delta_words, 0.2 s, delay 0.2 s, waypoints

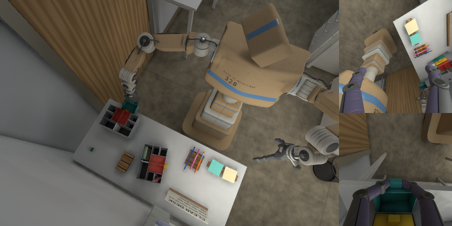R -253 1277 492, -5 99 -14, 91 -1 -42, 18, tips 0 -18 144, 0 17 146. L 454 932 119, -20 96 20, -79 -3 -61, 126, tips 0 75 146, 0 -74 147. Base. Camera 1316, 0 95 30, 100 0 0

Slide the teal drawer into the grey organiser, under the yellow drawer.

R left 13 down 9 near 28 tipaway 0 close 14t500539475i500445451 L right 1 tipaway 0 B500500500
